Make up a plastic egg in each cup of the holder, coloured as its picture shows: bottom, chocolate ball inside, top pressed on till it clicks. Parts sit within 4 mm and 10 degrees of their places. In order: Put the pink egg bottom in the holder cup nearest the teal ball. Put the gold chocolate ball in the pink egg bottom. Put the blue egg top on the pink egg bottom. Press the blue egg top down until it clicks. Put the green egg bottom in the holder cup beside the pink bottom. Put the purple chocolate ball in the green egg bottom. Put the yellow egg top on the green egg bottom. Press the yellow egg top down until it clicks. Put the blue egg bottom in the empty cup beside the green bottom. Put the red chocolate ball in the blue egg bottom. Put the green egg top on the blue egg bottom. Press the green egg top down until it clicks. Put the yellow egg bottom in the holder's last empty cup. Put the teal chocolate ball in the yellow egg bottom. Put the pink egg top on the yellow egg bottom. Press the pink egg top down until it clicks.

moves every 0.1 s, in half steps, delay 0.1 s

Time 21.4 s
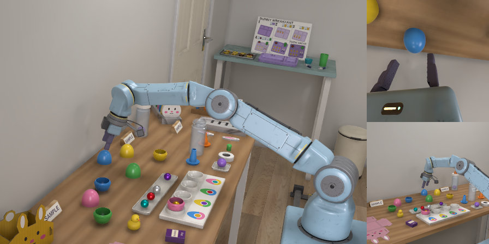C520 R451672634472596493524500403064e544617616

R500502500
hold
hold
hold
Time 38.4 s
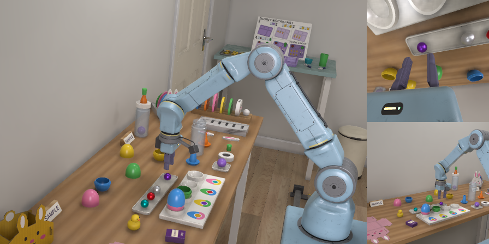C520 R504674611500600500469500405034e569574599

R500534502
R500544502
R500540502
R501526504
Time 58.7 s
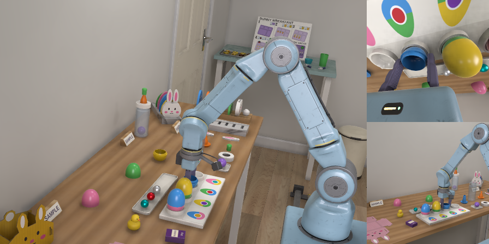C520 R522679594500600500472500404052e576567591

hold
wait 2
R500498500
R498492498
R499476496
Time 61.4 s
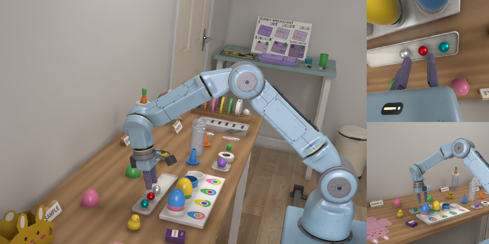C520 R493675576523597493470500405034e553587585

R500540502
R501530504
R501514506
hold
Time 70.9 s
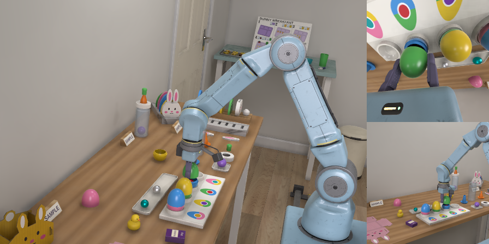C520 R522672594500600500472500404052e580565591

R500514498500500500510
R500504500500500500505
hold
hold
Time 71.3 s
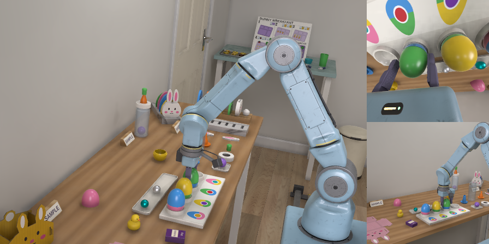C520 R522676594500600500471500404060e578566591

R500500500
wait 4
R500498498
R499492496
R499478496
R500464500
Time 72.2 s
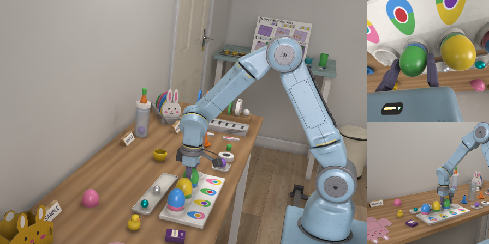C520 R522675593500600500471500404057e579565591

R504452511
R506448523
R510468536
R512496545
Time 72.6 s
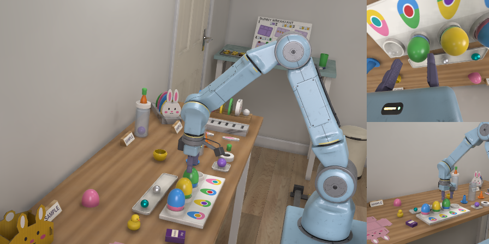C520 R523664596500600500471500404057e586561591

R509514532
R504518511
R500518500
R500522500
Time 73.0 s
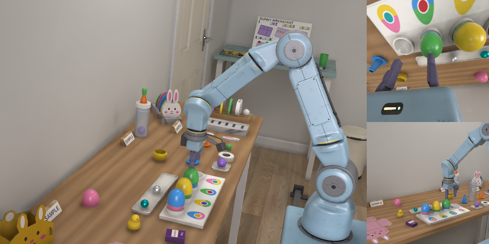C520 R524666602500600500471500404057e585562593

R500522500
hold
hold
R500508500
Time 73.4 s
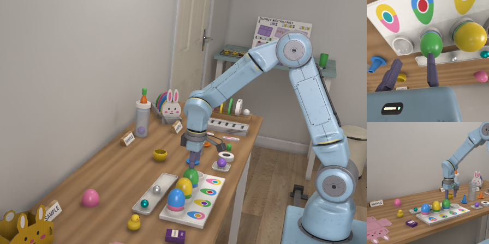C520 R524666602499600500471500404057e585562593

R500496502
R492490513500500500500
R483486529500500500508
R466494555
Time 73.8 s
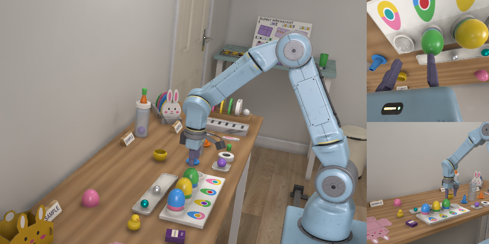C520 R523665604500600500471500404057e586562593

R452502577
R446508586
R444508587
R444508587
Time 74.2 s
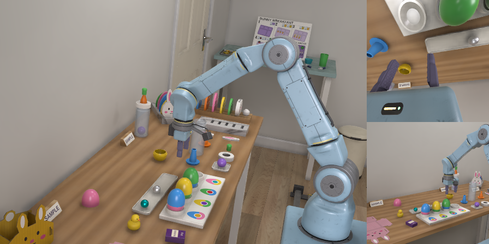C520 R513665620500600500471500404065e579568601

R443508589
R446508588
R449510582
R457514568
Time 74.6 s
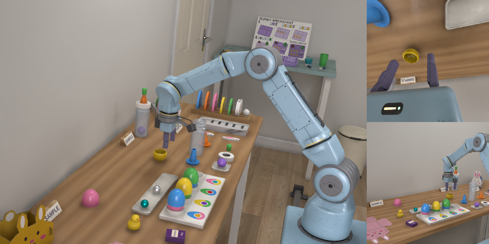C520 R499667642500600500471500404065e567582614

R469520547
R483518525
R494516511
hold
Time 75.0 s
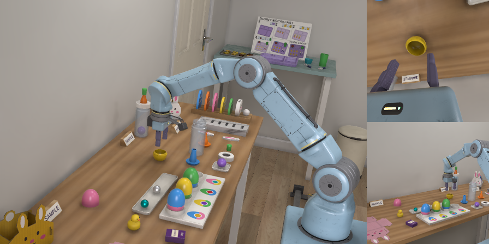C520 R495671649500600500471500404065e563588618

hold
hold
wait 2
R500520500
R500538500
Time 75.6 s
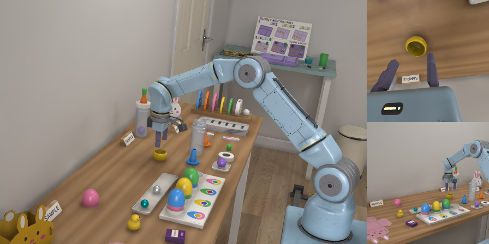C520 R495671649500600500471500404065e563588618

R500550500
R500546502
R501532504
R503516507
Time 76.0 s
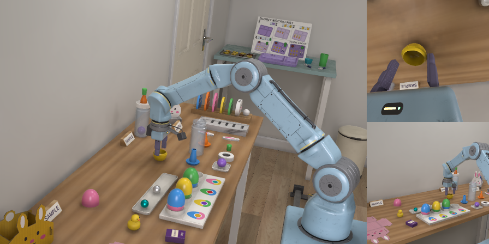C520 R495682649500600500471500404065e560592620

hold
hold
R500500500500500500486
hold
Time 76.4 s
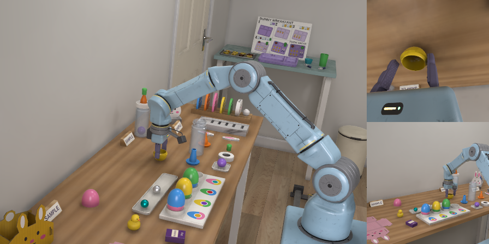C520 R495683650500600500471500404065e560593620

hold
hold
hold
hold
R500480500
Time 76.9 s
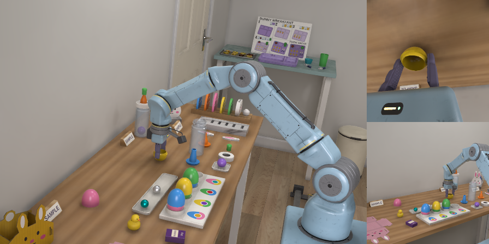C520 R495683650500600500471500404051e561593620

R503458496e517478497
R518438479e531456485
R538436458
R554450438
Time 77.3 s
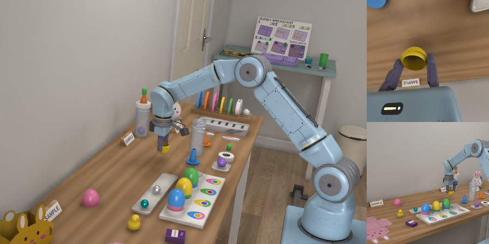C520 R498673647500600500471500404051e564587619

R564472428
R567488423
R569494419
R571496421
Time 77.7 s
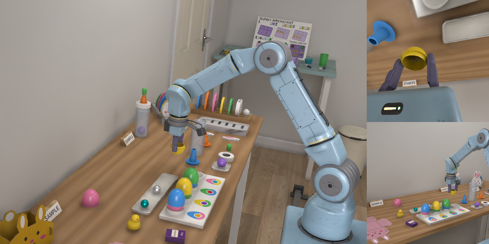C520 R512667630500600500471500404051e575573609

R566496426
R554504438
R541512454
R521516475
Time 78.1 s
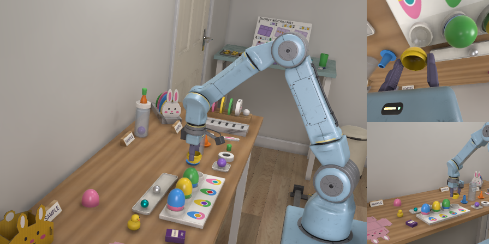C520 R526668615500600500471500404051e586563599

R508512491
R500508500
hold
hold
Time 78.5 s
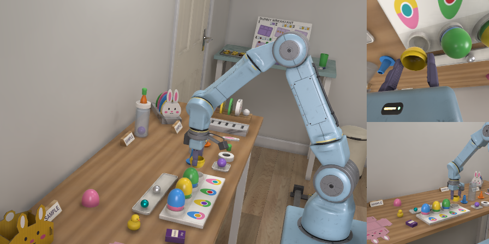C520 R527670614500600500471500404051e585563599

R500500500
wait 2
R501516496
R501532494
R501540496
R500536498
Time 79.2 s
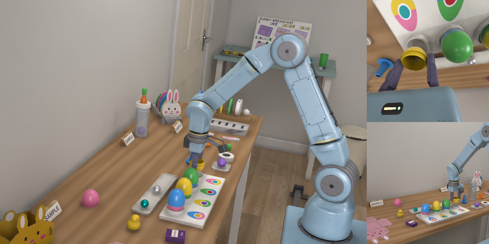C520 R527673613500600500471500404051e583565599

R500526498
R500514500500500500505
R500506500
hold
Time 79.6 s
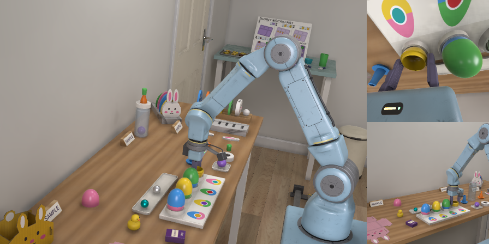C520 R527679613500600500471500404056e580567600

hold
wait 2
R500498498
R501492496
R500476498
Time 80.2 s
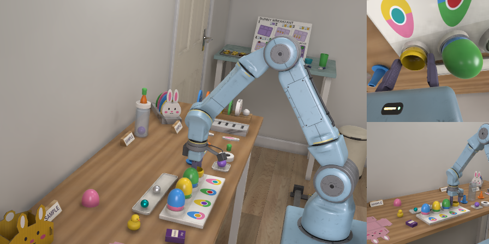C520 R527679612500600500471500404056e580567600

R498456500
R498428498
R494412491498500498478
R475424467499500496500
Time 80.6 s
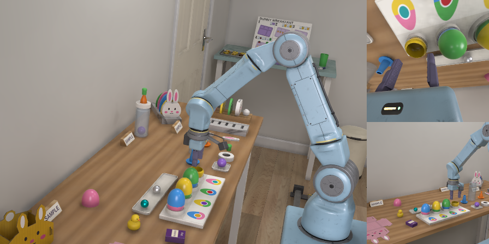C520 R527667612500600500471500404056e585563598

R454452441497500493500
R441488422497500493500
R437514420499502494500
R435526419499502494500
